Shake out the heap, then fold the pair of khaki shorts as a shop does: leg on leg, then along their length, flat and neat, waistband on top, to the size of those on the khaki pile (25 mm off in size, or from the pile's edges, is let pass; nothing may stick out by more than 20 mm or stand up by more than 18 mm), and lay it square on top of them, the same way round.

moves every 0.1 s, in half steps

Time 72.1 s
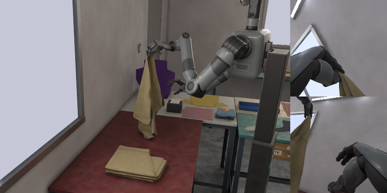C518 R558657772424543451445418514059t517509623i527585624m506585625r484585621e668606761 L510578705429570500569570517000t514460624i524448625m506448625r487453620e573611631

hold
hold
hold
hold
hold
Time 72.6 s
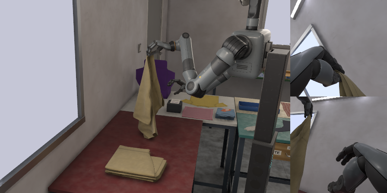C518 R558657772424543451445418514059t517509623i527585624m506585625r484585621e668606761 L510578705429570500569570517000t514460624i524448625m506448625r487453621e573611631

hold
hold
hold
hold
hold
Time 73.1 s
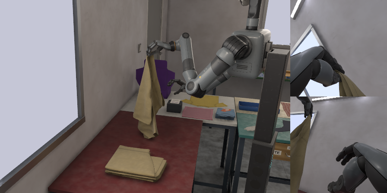C518 R558657772424543451445418514059t517509623i527585624m506585625r484585621e668606761 L510578705429570500569570517000t514460624i524448625m506448625r487453621e573611631

hold
hold
hold
hold
hold
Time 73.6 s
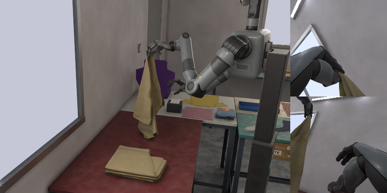C518 R558657772424543451445418514059t517509623i527585624m506585625r484585621e668606761 L510578705429570500569570517000t514460624i524448625m506448625r487453620e573611631

hold
hold
hold
hold
hold
hold
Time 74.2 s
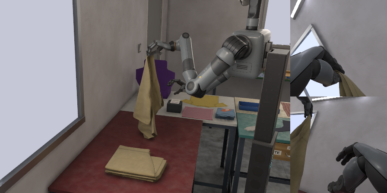C518 R558657772424543451445418514059t517509623i527585624m506585625r484585621e668606761 L510578705429570500569570517000t514460624i524448625m506448625r487453620e573611631

hold
hold
hold
hold
hold
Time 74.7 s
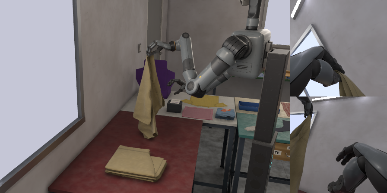C518 R558657772424543451445418514059t517509623i527585624m506585625r484585621e668606761 L510578705429570500569570517000t514460624i524448625m506448625r487453620e573611631

hold
hold
hold
hold
hold
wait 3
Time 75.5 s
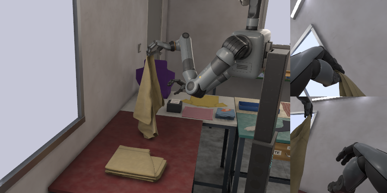C518 R558657772424543451445418514059t517509623i527585624m506585625r484585621e668606761 L510578705429570500569570517000t514460624i524448625m506448625r487453621e573611631

hold
hold
hold
hold
Re496488513
R499498499e492476524
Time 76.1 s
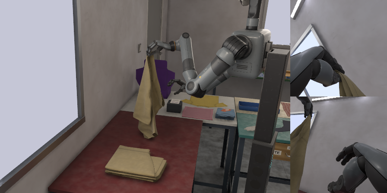C518 R558657772424543451445418514059t517509623i527585624m506585625r484585621e668605762 L510578705429570500569570517000t514460624i524448625m506448625r487453620e573611631

R499498499e490472527
Re487472527
R501500499e485474525
R500500497e480472522
Re477470522 L501498499
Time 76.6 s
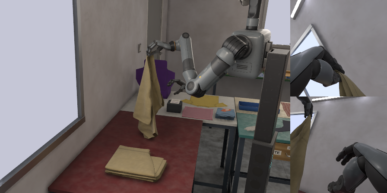C518 R558657772424543451445418514059t517509623i527585624m506585625r484585621e664597769 L510578705429570500569570517000t514460624i524448625m506448625r487453620e573611631

R502500490497502500500t500502500i500498500m500498500r500498500e488480514 L501500499499498501500
R505502470486510500500 L503500500499496501500
R509504455475518500500 L504498501500494503500
R512504446472522499500 L504496501500492503500
R512502446473522501500 L504496501499492504500
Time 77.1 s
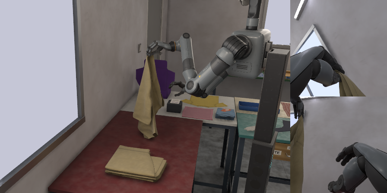C518 R560658762417534455448422536056t517511623i527583624m506583625r484583621e669597769 L510578705427568496567572520000t514460624i524448625m506448625r487453620e573610633

R511502445473522501500 L504498501499492504500
R509502446473522501500 L501500501499492501500
R509504446473522501500 L503500503499492501500
R509504446473520501500 L503498503500492503500
R511504445473520501500 L503498503500492503500
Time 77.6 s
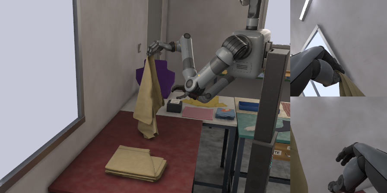C518 R562658748409523466459435565056t517511623i527583624m506583625r484583621e679605762 L511578706426567490563574524000t514460624i524448625m506448625r487453621e573609636

R511504445473522501500e518530466 L504498501499494501500
R509504446473522501500 L504498501497494503500
R508502445473520501500 L503500503499492504500
R508504445472520499500 L501500501500492503500
R508504445472522499500 L503500503499492501500
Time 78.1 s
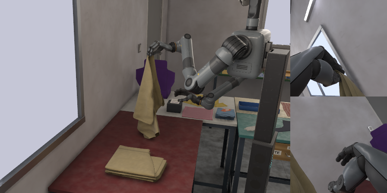C518 R564659733403516480475456586056t517511623i527583624m506583625r484583621e683613751 L511578706425565484559576527000t514460624i524448625m506448625r487453620e572608638

R510504444473522501500 L503498503499492501500
R510504444473520501500 L503498503500492503500
R509502446473520501500 L504498501500492503500
R509502446473522501500 L504498501499492501500
R510504444473522498500 L503498503497492503500
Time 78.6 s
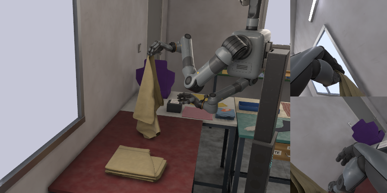C518 R566659719401512497495480598056t517511623i527583624m506583625r484583621e685621735 L512578707426563477556577531000t514460624i524448625m506448625r487453621e572607642

R508504442472522499500e494518442 L503498503499494504500
R510502444473520501500 L501500501500494503500
R508502445473520501500 L501500501500492503500
R508504445473522501500 L503500503500492503500
R505502453477518500500e482506456 L503498503499494501500
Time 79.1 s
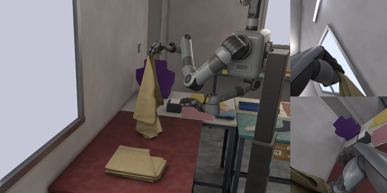C518 R568660706402513512513503599056t517511623i527583624m506583625r484583621e683625718 L512578707425561472552579534000t514460624i524448625m506448625r487453620e572605645

R503500475489510500500e486502486
R502500493497502500500
R501500501
hold
L503498500
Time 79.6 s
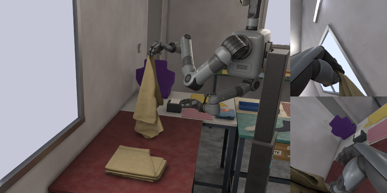C518 R569660703402514516517508598056t517511623i527583624m506583625r484583621e681625716 L512578707426560471551579534000t514460624i524448625m506448625r487453621e572605645

hold
R500500497 L503498497
hold
hold
hold
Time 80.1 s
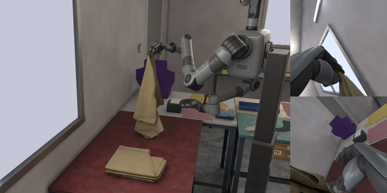C518 R569660702402514516517508598056t517511623i527583624m506583625r484583621e681625716 L512578707426560471551579534000t514460624i524448625m506448625r487453621e572605645

hold
hold
hold
hold
hold
hold
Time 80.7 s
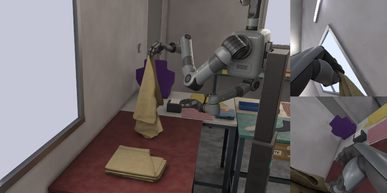C518 R569660702402514516517508598056t517511623i527583624m506583625r484583621e681625716 L512578707426560471551579534000t514460624i524448625m506448625r487453620e572605645

hold
hold
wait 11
R479498495499504499500
R456498492499510499500
R445498489497512497500
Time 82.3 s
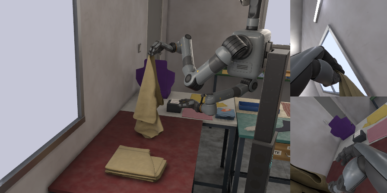C518 R563660702403515520522509597056t517511623i527583624m506583625r484583621e676626712 L513578707426560471551579534000t514460624i524448625m506448625r487453620e572605645

R444498490499512496500
R446498491499510496500
R453498492500510497500e438494482
R473498495e458494496
R490498498499502499500
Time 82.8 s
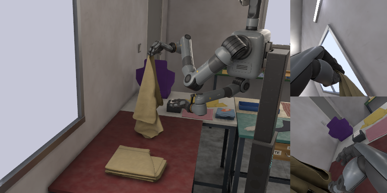C518 R551659700405517528530508595056t517511623i527583624m506583625r484583621e661625706 L512578707426561471551579534000t514460624i524448625m506448625r487453620e572605645

hold
hold
hold
hold
hold
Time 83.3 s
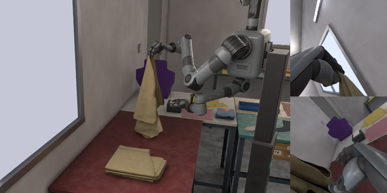C518 R551659700406517528530509595056t517511623i527583624m506583625r484583621e661625706 L512578707426560471551579534000t514460624i524448625m506448625r487453621e572605645

hold
hold
hold
hold
hold
hold
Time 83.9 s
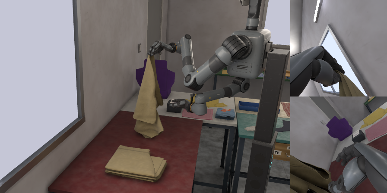C518 R551659700406517528530509595056t517511623i527583624m506583625r484583621e661625706 L512578707426560471551579534000t514460624i524448625m506448625r487453620e572605645

hold
hold
hold
hold
hold
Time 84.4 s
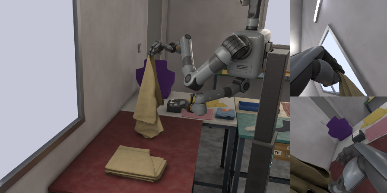C518 R551659700406517528530509595056t517511623i527583624m506583625r484583621e661625706 L512578707426560471551579534000t514460624i524448625m506448625r487453620e572605645

hold
hold
hold
hold
hold
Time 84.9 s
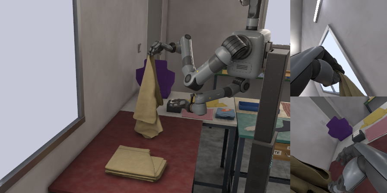C518 R551659700406517528530509595056t517511623i527583624m506583625r484583621e661625706 L512578707426560471551579534000t514460624i524448625m506448625r487453621e572605645

hold
hold
hold
hold
hold
hold
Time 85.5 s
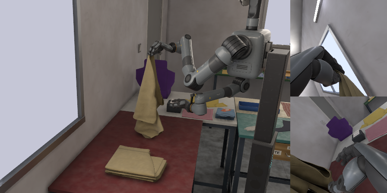C518 R551659700406517528530509595056t517511623i527583624m506583625r484583621e661625706 L512578707426560471551579534000t514460624i524448625m506448625r487453620e572605645

hold
hold
hold
hold
hold
hold
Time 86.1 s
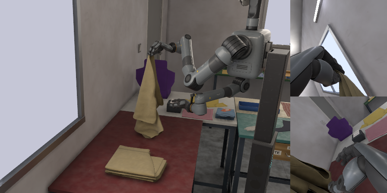C518 R551659700406517528530509595056t517511623i527583624m506583625r484583621e661625706 L512578707426560471551579534000t514460624i524448625m506448625r487453620e572605645

hold
hold
hold
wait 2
Re497500508
Re481498529
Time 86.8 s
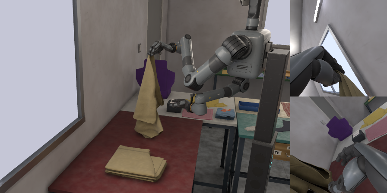C518 R551659700406517528530509595056t517511623i527583624m506583625r484583621e660625706 L512578707426560471551579534000t514460624i524448625m506448625r487453621e572605645

R500498500e464494549
Re455490554
R500500500e451486550
R499500499e447480546
R499498499t500501500i500499500m500499500r500499500e447476540
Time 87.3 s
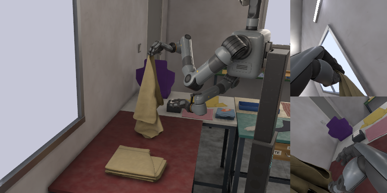C518 R551659700406517528530509595056t517511623i527583624m506583625r484583621e648622719 L512578707426560471551579534000t514460624i524448625m506448625r487453620e572605645

R487500504500502500500t500503500i500498500r500498500e454480522
R471502514499506499500t500501500i500499500r500499500e466486497
R462502515499506499500t500503500i500498500m500499500r500499500e471488484
R460504516500506497500t499500500i500499500
R460506519499508496500t499500500e465484481
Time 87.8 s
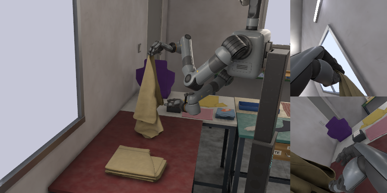C518 R543660704407518532534508594052t517513623i527581624m506582625r484582621e638617719 L512578707426560471551579534000t514460624i524448625m506448625r487453621e572605645

R460504516497508497500t500499500e455478485
R460504516499508499500e451472484
R461504518500506497500e452470482
R473502512500504497500e468478487
R490500504
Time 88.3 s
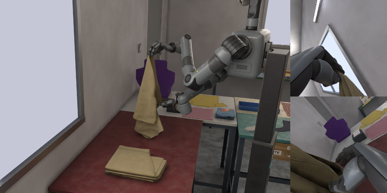C518 R533662709410520538540508591052t517512623i527581624m506582625r484582621e627610715 L512578707426561471551579534000t514460624i524448625m506448625r487453620e572605645

R500498500
hold
hold
hold
hold
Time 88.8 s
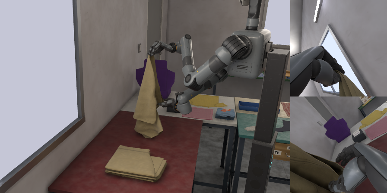C518 R533661709410521538540508591052t517512623i527581624m506582625r484582621e627610715 L512578707426560471551579534000t514460624i524448625m506448625r487453620e572605645

hold
hold
hold
hold
hold
hold
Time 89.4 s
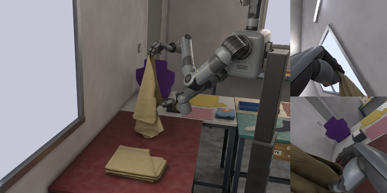C518 R533661709410521538540508591052t517512623i527581624m506582625r484582621e627610715 L512578707426560471551579534000t514460624i524448625m506448625r487453620e572605645

hold
hold
hold
hold
hold
hold
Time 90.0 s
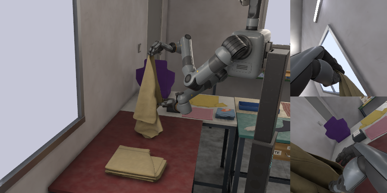C518 R533661709410521538540508591052t517512623i527581624m506582625r484582621e627610715 L512578707426560471551579534000t514460624i524448625m506448625r487453621e572605645

hold
hold
hold
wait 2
R497500503t500502500i500498500m500498500r500498500
R493500507t500505500i500495500m500495500r500495500
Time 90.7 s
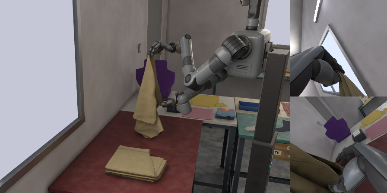C518 R533661709410521538540508591052t517513623i527580624m506581625r484581621e626610715 L512578707426560471551579534000t514460624i524448625m506448625r487453620e572605645

Rm500495500
Rt500504500i500495500m500495500r500495500
Rt500504500i500496500m500495500r500495500
Rt500504500i500496500m500495500r500495500
Rt500504500i500496500m500495500r500494500
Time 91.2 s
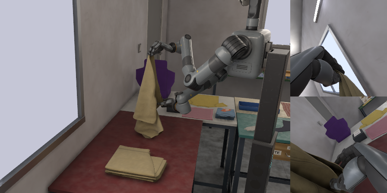C518 R532661710410521538540508591039t517519624i526574624m506574625r485574621e626610715 L512578707426560471551579534000t514460624i524448625m506448625r487453621e572605645

Rt500504500i500496500m500495500r501494500
Rt500504500i500496500m500495500r501494500
Rt500504500i500496500m500494500r501494500
Rt500504500i500496500m500494500r501494500
Rt500504500i500496500m500494500r501494500
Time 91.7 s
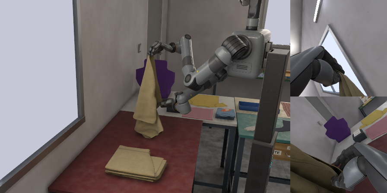C518 R532661710410521538540508591025t517525624i525567624m506565625r486564621e626610715 L512578707426560471551579534000t514460624i524448625m506448625r487453620e572605645

Rt500505500i500496500m500494500r501494500
Ri500496500m500494500r501494500
Rt500505500i500496500m500494499r501494500
Rt500505500i500496500m500494499r501494499
Rt500505500i500496500m500494500r501494499
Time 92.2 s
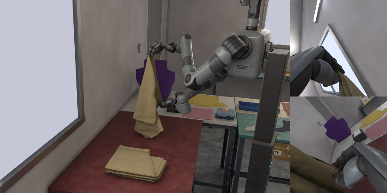C518 R532661710410521538540508591012t517531624i525561624m506556625r487556621e626610715 L512578707426560471551579534000t514460624i524448625m506448625r487453620e572605645

Rt500505500i500496500r501494500
Rt500505500i500496500m500495500
Rt500505500i500496500m500495500r500497500
Rt500506500i500495500
Rt500507499i500495500m500496499
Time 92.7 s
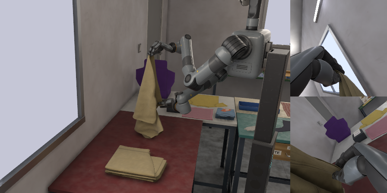C518 R532661710410521538540508591000t517536625i524555625m506551626r487548621e626610715 L512578707426560471551579534000t514460624i524448625m506448625r487453621e572605645

Rt500508499i499495500r500499500
Rt500504499i499494499
Rt501510497m500495497
Rt502523492i499489495m500491495
Rt504534485i499483492m500488494
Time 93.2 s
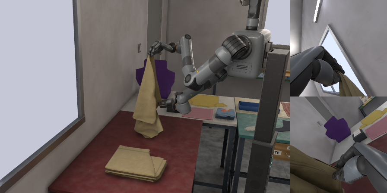C518 R532661710410521538540508591000t516537625i524552625m506550626r487547621e626610715 L512578707426560471551579534000t514460624i524448625m506448625r487453621e572605645

Rt505536483i499482491m500487493
hold
hold
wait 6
R498480532510498496500 L492500494503504506500
R495460564520496489500 L483500488503510511500e491508467
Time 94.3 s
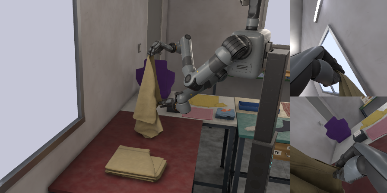C518 R532660712410521538540505592000t516539624i524552625m506551626r487547621e627610717 L512578707424559473550580534000t514460624i524448625m506448625r487453620e572606644

R493454576524494488500 L480502488501512513500e489508460
R492452575523494489500 L480502488504512513500e494510462
R493454573523494489500 L479502487504512513500e495510463
R493454573526494489500e517488564 L480502486504512513500e494508462
R494454572526494489500e520488558 L480502486504512513500
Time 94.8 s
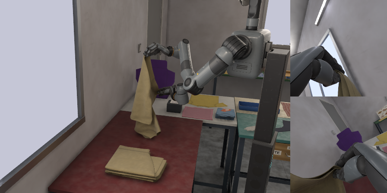C518 R530648733410523538534480592000t516539624i524552625m506551626r487547621e630607738 L505579704415551483544584531000t514460624i524448625m506448625r487453620e570608633

R494454572523494489500 L480502486504512513500
R493454573523494489500 L479502487504512513500
R493452571526494489500 L480502488503512511500
R492442555527494488500e506462555 L480506491504516510500
R491432542530494488500e502456551 L480512491504520510500
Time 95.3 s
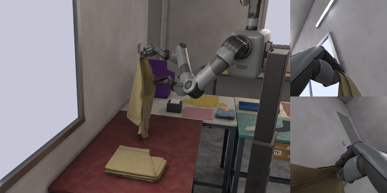C518 R528634752411525538525455586000t516539624i524552625m506551626r487547621e634599754 L499580701409542496539588529000t514460624i524448625m506448625r487453621e569609623

R489428535530494488500e503456547 L480514488506520509500
R491426534530494488500e506454547 L480516488506520509500
R491426534530494488500e508450545 L480514491506522509500
R489424535530492488500e509448544 L480514491504522507500
R489426535530492488500e512446541 L480514491504520507500
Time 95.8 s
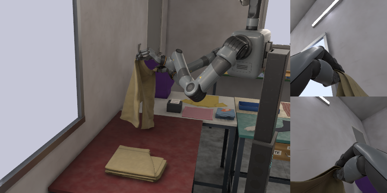C518 R525617761412525540514432572000t516539624i524552625m506551626r487547621e635586767 L494584700407535515538589526000t514460624i524448625m506448625r487453621e569609610

R489428535531492486500e512446538 L479516493506520509500
R489426535531494486500e515444536 L478514491506520509500
R491426534530494488500e518444533 L479514490506520509500
R491426534530492488500e518442530 L479514490506520509500
R492434532528494489500e519446526 L480514491504520507500
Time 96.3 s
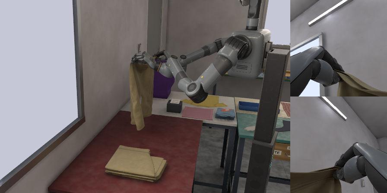C518 R522597771412524541499413550000t516539624i524552625m506551626r487547621e640571776 L488588698410527534536591523000t514460624i524448625m506448625r487453620e568607600

R495458521517496495500 L489508494
R498484507 L497502497501504501500
hold
R501498499500500500500
hold
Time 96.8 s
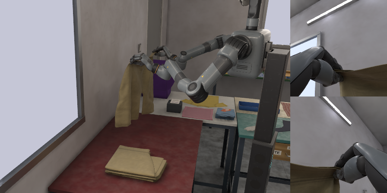C518 R521590774412524541494409541000t516539624i524551625m506551626r487547621e641566778 L485590698412524541535591522000t514460624i524448625m506448625r487453620e568606597

hold
hold
hold
hold
hold
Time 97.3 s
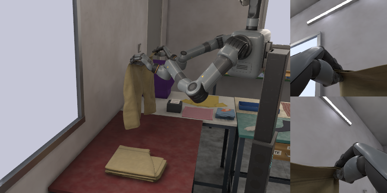C518 R521590774412524541494409541000t516539624i524551625m506551626r487547621e641566778 L485590698412524541535591522000t514460624i524448625m506448625r487453620e568606597

hold
hold
hold
hold
hold
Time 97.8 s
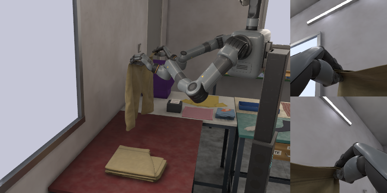C518 R521590774412524541494409541000t516539624i524551625m506551626r487547621e641566778 L485590698412524541535591522000t514460624i524448625m506448625r487453620e568606597

hold
hold
hold
hold
hold
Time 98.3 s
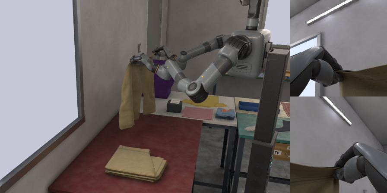C518 R521590774412524541494409541000t516539624i524551625m506551626r487547621e641566778 L485590698412524541535591522000t514460624i524448625m506448625r487453620e568606597

hold
hold
hold
hold
hold
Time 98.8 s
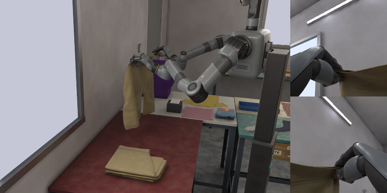C518 R521590774412524541494409541000t516539624i524551625m506551626r487547621e641566778 L485590698412524541535591522000t514460624i524448625m506448625r487453620e568606597

hold
hold
hold
hold
hold
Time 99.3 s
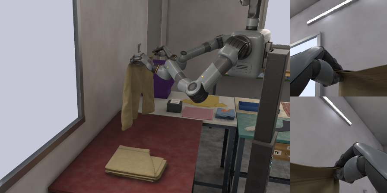C518 R521590774412524541494409541000t516539624i524551625m506551626r487547621e641566778 L485590698412524541535591522000t514460624i524448625m506448625r487453621e568606597

hold
hold
hold
hold
hold
